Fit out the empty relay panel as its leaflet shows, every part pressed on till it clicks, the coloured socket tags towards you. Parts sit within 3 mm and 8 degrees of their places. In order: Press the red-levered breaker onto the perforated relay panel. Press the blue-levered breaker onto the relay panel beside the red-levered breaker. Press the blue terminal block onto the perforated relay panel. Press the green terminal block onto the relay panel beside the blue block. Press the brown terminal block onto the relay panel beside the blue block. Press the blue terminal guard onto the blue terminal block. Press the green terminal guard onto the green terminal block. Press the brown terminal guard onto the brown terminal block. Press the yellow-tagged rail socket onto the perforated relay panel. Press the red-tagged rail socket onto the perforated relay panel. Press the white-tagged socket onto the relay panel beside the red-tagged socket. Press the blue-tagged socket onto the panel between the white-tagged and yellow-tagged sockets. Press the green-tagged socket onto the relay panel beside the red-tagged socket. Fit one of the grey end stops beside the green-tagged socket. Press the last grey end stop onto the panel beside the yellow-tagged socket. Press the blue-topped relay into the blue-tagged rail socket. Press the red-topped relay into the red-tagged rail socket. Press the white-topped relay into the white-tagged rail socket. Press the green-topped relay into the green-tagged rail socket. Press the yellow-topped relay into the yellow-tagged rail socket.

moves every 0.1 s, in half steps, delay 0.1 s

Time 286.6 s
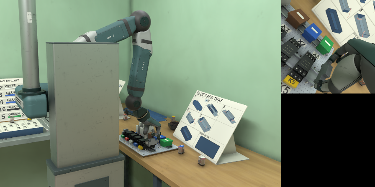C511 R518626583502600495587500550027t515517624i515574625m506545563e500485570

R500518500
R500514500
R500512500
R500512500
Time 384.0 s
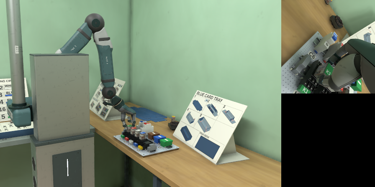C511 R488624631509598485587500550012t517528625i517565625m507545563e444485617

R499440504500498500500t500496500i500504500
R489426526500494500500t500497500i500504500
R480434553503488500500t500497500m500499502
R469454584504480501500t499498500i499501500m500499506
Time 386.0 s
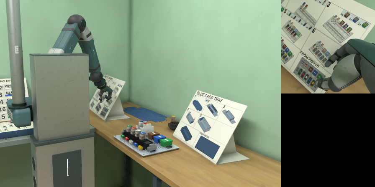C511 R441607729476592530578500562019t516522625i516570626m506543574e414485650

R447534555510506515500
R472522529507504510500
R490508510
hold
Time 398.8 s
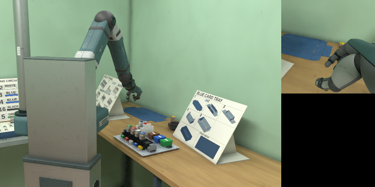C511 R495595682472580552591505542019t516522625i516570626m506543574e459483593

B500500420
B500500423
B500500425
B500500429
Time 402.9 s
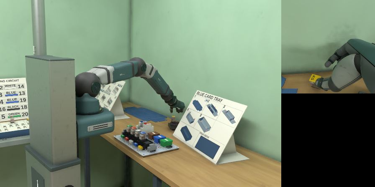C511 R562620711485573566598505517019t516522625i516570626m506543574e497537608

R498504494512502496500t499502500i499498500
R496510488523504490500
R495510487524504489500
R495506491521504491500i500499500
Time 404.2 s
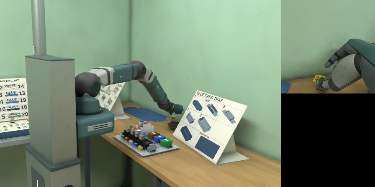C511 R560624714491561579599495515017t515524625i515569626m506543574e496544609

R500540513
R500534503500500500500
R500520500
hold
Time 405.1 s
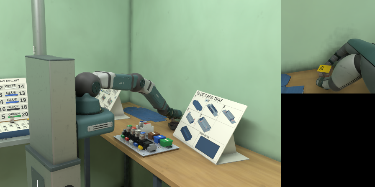C511 R560633718490561579598495517015t515525625i515568626m506543574e495557610

Rt501504499i501495499m500500499
Rm500500498
Rt500504499i501495499m500500497
hold
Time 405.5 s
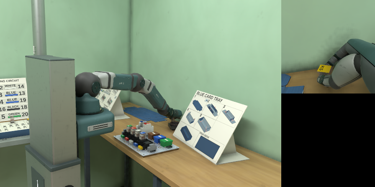C511 R560633718490561579598495517008t515530625i516562626m506543574e495557610

Rm500500498
hold
Rt501508498i501493498m500500498
R500498500t501512497i501489497m500500497
R493486498m500500497
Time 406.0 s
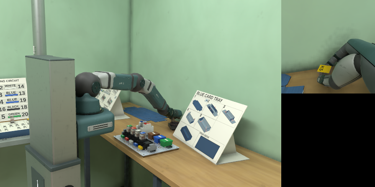C511 R560633718490561579598495517007t515530625i516561626m506543570e495557610

R483470495500498500500t501512497i502489497m500500497
R456464489500496500500i502489496m500500497
R419470477500492503500m500500497
R391482468500490503500
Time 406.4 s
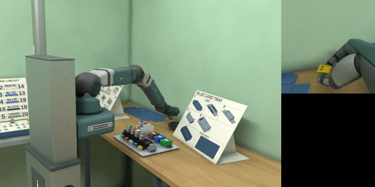C511 R553627716488561579598495519007t515531625i516561626m506544566e494547611

R379492463500488503500m500501497
R375496458500488503500
R376498452498488504500
R378498448498488504500
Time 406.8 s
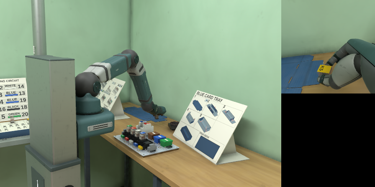C511 R528625707481560577596497526007t515531625i516561625m506545563e487528612

R378498445500488503500
R383500442498486501500
R388502438497488502500
R400504441498488504500
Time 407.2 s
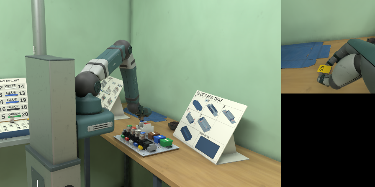C511 R503625694473561575594498535007t515530625i516561625m506545563e478516611

R416508449500490503500
R436516461500492503500
R460528475
R479526489
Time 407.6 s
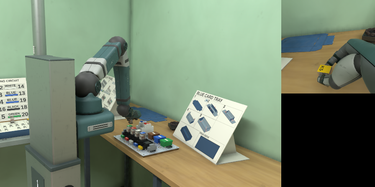C511 R488627683468561573592500540007t515530625i516561625m506545563e472512611

R489514496500498500500
hold
hold
hold
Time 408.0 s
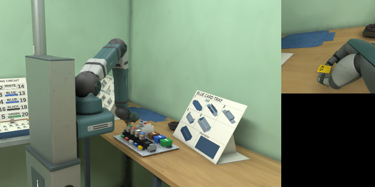C511 R486630682467561572591500541007t515530625i516561625m506545563e472515613

R500498500
R500500500502500499500
R500510500
R500520500
R500516500
hold
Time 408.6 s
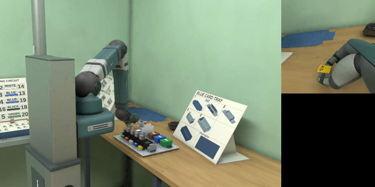C511 R486632683467560573591499541007t515530625i516561625m506545563e472517614

hold
hold
R500498500t501506499i501495499
R500496500t501500500i500499500
R500498500t500498500i500502500
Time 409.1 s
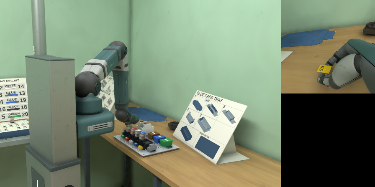C511 R486633683467560573591499541008t515530625i516561625m506545563e472517614

R502502499t500496500i500504500
Rt500490499i500511499m500500502
R500496500t500490500i500512500m500497504
R500472500t500493500i499508500m500498507
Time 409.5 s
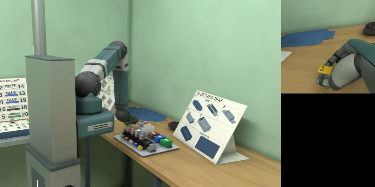C511 R486633682467560573591499541015t515526625i516566626m506545563e472517614

R500450500499498496500t500498500m500499507
R498448501491488479500m500501506
R495458504483476462500m500501504
R492468503477468452500
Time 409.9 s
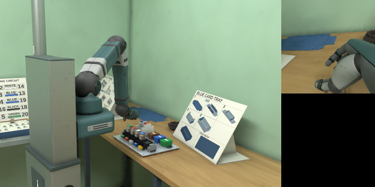C511 R486625682469565570589494545024t515519624i515574625m506543571e471510611

R488476501475464446500
R486484501475460446500m500500501
R483490501475460446500
R483494501475458446500
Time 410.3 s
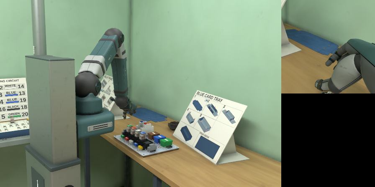C511 R485620682482585550567473569024t515519624i515574626m506543574e468502606

R483496498478458446500
R483494498478456446500
R480496498478454446500
R480498498479454448500
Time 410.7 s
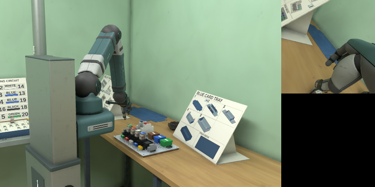C511 R482619681507594532529467590024t515519624i515574626m506543574e465498604

R482500496479454448500
R483500495481454449500
R486500495483456452500
R489502496485462458500
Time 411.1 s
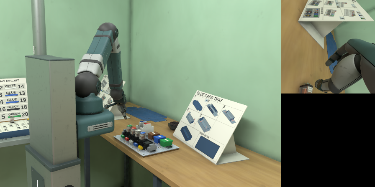C511 R480619680535590525484479597024t515519624i515574626m506543574e461496604

R492502496487466464500
R493500498491474472500
R496500498494482479500
R497500500497490490500
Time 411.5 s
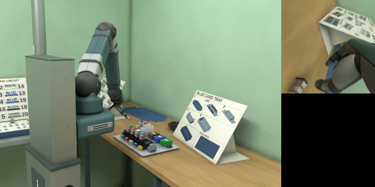C511 R478619679552581528457496590024t515519624i515574626m506543574e459495603

hold
R500500500
hold
R501498494t500501500i500499500
R498488471t500505499i500495499m500500499
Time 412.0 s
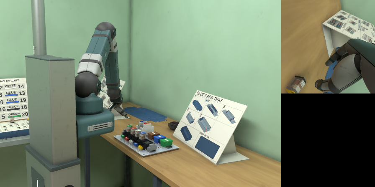C511 R478619679554579529453500588024t515519624i515574626m506543574e459495604

R498476443500504503500t500503500i500497500m500501500
R509466411499510506500t500504500i500496500
R529460394502520509500t500499500i500501500m500500501
R554462391504530515500t500503499i501496499m499500500
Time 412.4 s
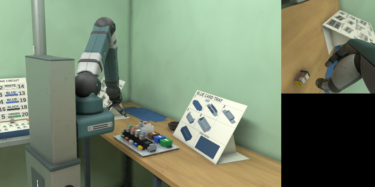C511 R478614668554580527456499590019t515523624i515571625m507544574e459489597

R577468397504540518500t500499500i500501500
R594476403504548522500
R606484409507554522500t500499501
R613488414510558523500
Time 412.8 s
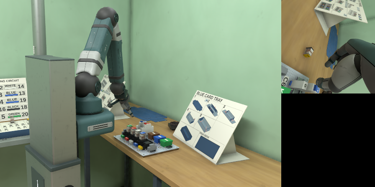C511 R492608645549586516483491598019t515523624i515571625m506544574e464479583

R617492416511560524500m501500500
R619496412513562523500
R616498409514562522500
R610500401516562520500i500499500
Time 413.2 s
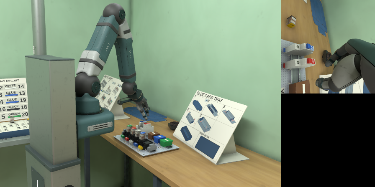C511 R514606627537593505529484594020t515523625i515571625m506544574e473477574

R604500393516562518500
R596500386518562516500
R590498381520562515500
R582498375521562514500
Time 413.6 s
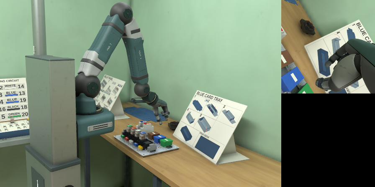C511 R535606606524597503570480569019t515523625i515571625m507544574e481477565

R573500369521562511500
R563500364523562510500
R554500358522562508500
R543502357523562507500
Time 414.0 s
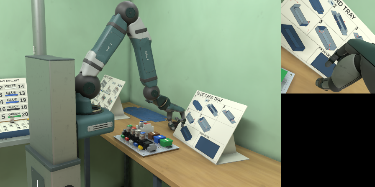C511 R549606581517598511594480527019t515523625i515571625m507544574e487477554

R535502353525562506500
R525502353524562504500
R516504352524562501500
R510510350523562500500
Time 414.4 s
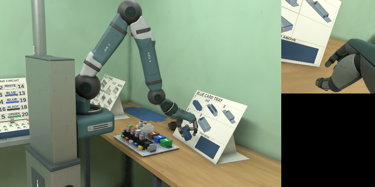C511 R557606553520596521597485479019t515523625i515571625m507544574e489477543

R508518351523560500500
R509530356522558498500
R511542359520554497500
R520556367516548495500
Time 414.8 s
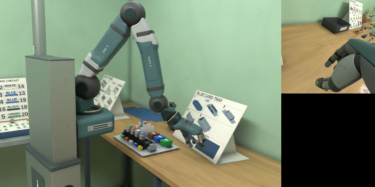C511 R559610524530591527578493438019t515523625i515571625m507544574e494481530

R530570380513540495500
R542584398510530497500
R551590416508520497500
R550582438503512498500
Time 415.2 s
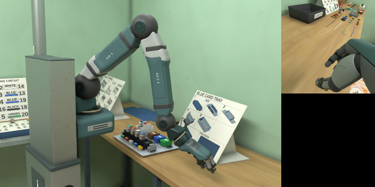C511 R567624500541587528557499418019t515523625i515571625m507544574e506495516

R542566457
R524536476
R507512489
hold
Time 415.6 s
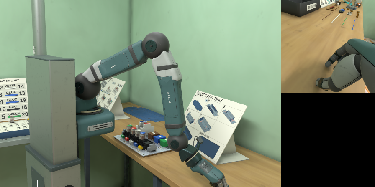C511 R576637491543586527553500415019t515523625i515571625m507544574e514509510

hold
hold
hold
R500498500
R500486500e500488500
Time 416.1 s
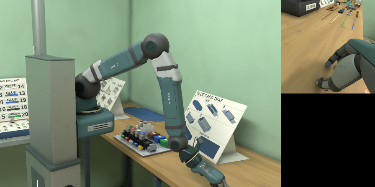C511 R576637491543586527553500415019t516523625i515571625m507544574e514509509

R500470500e502472499
R500458500e500458500
R500448500e496450501
R500450500e496452501
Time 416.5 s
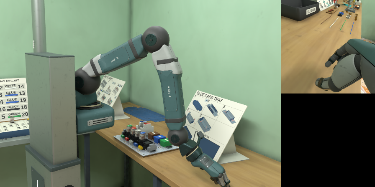C511 R576630491543586527553500415019t516523625i515571625m507544574e514503510

R500456500e500458500
R500460500e502460499
R500458500e502458499
R500456500e500456500
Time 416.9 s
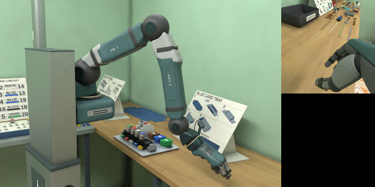C511 R576620491543586527553500415019t516523625i515571625m507544574e513493510

R500456500e500458500
R500462500e502462499
R500474500e506472498
R500488500e506486498
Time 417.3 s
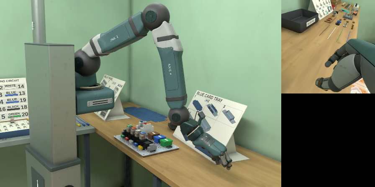C511 R576611491543586527553500415019t516523625i515571625m507544574e513484510

hold
hold
hold
hold
R501498502
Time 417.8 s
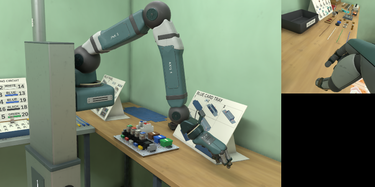C511 R576611491543586527553500415019t516523625i515571625m507544574e514482509

B500500503
B500500509
B500500517
B500500524
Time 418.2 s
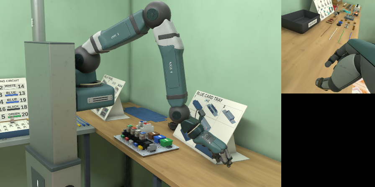C511 R577610493543586528554500416019t516523625i515571625m507544574e514482510

B500500531
R498500501 B500500538
B500500545
R501500502 B500500551
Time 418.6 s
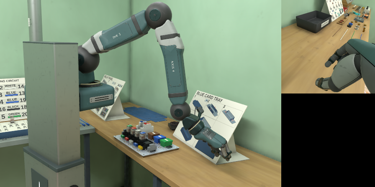C511 R580610508540586532562500422019t516523625i515571625m507544574e516482518

B500500556
B500500562
B500500567
B500500571
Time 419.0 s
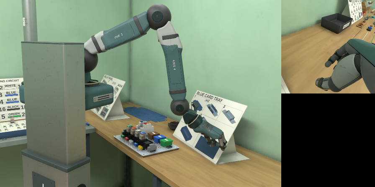C511 R582611534533586538575500434019t516523625i515571625m507544574e517482532

B500500574
R499500502 B500500577
B500500580
B500500582
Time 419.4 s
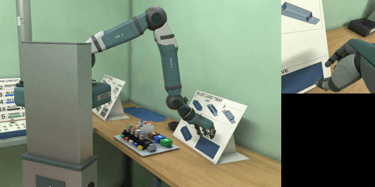C511 R577611568524586545588500453019t516523625i515571625m507544574e515482550

B500500583
B500500584
B500500584
B500500583
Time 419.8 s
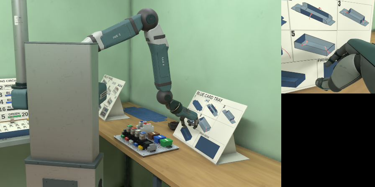C511 R563611602512586550597500477019t516523625i515571625m507544574e507482569

B500500582
B500500580
B500500577
B500500574
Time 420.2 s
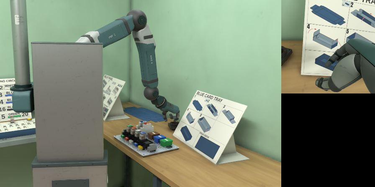C511 R541611631499586551600500501019t516523625i515571625m507544574e496482586

R500498500 B500500569
B500500565
B500500560
R500500500 B500500555
